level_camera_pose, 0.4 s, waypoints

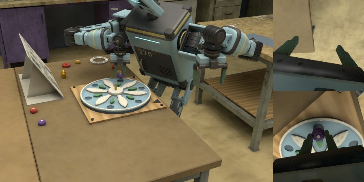R -85 758 1689, -1 100 0, 100 1 2, 35. L 316 593 1247, 0 100 0, 99 0 12, 110. Base. Camera 835, 1 46 89, 100 -1 0
R479690672499600500600501502035 L579648562500600500599500512110 B500500500

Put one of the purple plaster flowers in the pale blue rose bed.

R479690672500600500600500501031
